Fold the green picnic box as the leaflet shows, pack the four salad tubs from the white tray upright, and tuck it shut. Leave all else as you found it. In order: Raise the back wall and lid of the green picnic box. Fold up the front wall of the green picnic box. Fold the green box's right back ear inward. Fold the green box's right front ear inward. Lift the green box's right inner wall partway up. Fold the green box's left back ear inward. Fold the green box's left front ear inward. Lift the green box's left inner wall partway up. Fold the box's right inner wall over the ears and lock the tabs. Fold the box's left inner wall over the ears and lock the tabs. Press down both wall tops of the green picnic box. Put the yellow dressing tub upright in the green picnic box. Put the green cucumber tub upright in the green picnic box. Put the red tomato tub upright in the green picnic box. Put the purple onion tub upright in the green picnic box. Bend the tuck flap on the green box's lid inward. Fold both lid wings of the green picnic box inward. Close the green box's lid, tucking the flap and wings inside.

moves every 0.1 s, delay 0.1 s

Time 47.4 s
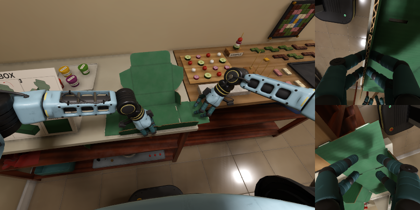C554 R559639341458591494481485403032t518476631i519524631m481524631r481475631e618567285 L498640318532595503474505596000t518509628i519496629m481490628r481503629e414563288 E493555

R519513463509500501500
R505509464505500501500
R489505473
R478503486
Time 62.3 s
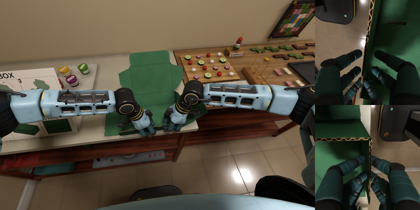C554 R519639320470595492516496401000t518491629i519504629m481506630r481494630e604568298 L497639317532595503474506596027t518523630i519480630m481477630r481520630e413562287 E493555

L485468500500499500500
L478466502500498500500
L466470507499496498500
L452477513498493496500
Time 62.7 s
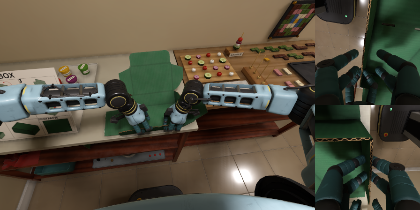C554 R519639320470595491516496401000t518491629i519504629m481506630r481494630e604569298 L492629318532595504472505596031t519524631i519476631m481476631r481524631e408558285 E493555

L440484520497491495500
L431489526497489494500m500499500e465495465
L432495536496489495500
L440504548494490496500
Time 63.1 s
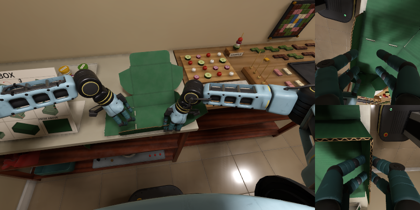C554 R519639320470595491516496401000t518491629i519504629m481506630r481494630e604568298 L472623325537593505463510592032t519524631i519476631m481476631r481524631e396555275 E493555

L452513557492492497500
L464521561491494499500
L475527555492496500500
L484532541494497501500
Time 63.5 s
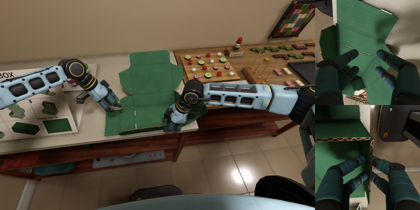C554 R519639320470595491516496401000t518491629i519504629m481506630r481494630e604568298 L455627343541591499456521587032t519524631i519476631m481475631r481524631e398558276 E493555

L490533525e529516520
L495529512
L498521505501499501500
L500512501
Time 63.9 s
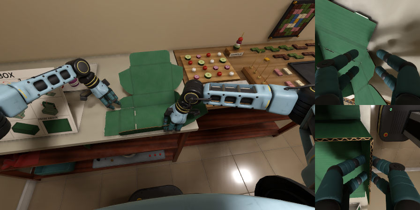C554 R519639320470595491516496401000t518491629i519504629m481506630r481494630e604568298 L451638351541591496454525585032t519524631i519476631m481475631r481524631e408564283 E493555

hold
hold
hold
hold
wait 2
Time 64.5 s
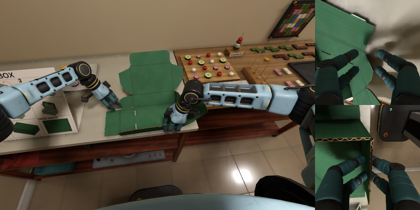C554 R519639320470595491516496401000t518491629i519504629m481506630r481494630e604568298 L451640352540592496454524585032t519524631i519476631m481475631r481524631e409565284 E493555

L501500501
hold
hold
L501500500
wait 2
R500509499 L502505499
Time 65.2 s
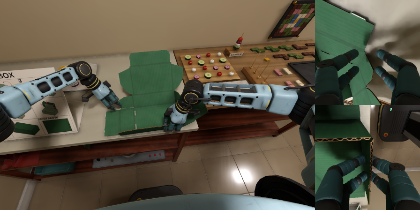C554 R519639320470595491516496401000t518491629i519504629m481506630r481494630e604568298 L452640352540592496454524585032t519524631i519476631m481475631r481524631e409565284 E493555

R500510499 L505508498500499499500
L511508495500499498500
L517504492500499497500
L520498481
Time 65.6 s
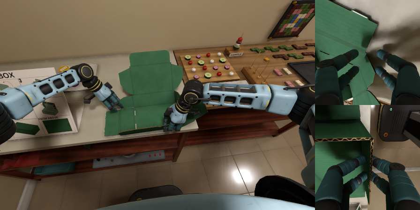C554 R519639321470595491516496401000t518491629i519504629m481507630r481494630e604569298 L454642351541591497453524585032t519524631i519476631m481475631r481524631e409567284 E493555

L522492472501500498500
L529487469e483489490
L538484474e494488499
L546488489r500498500
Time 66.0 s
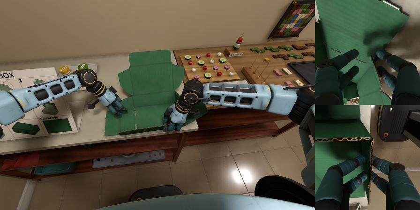C554 R519639321470595491516496401000t518491629i519504629m481507630r481494630e604569298 L462639343543590498453524585032t519524631i519476631m481475631r481526631e405565281 E493555

L550495503
L546504514r500498500
L539510519
L527511516r500498500
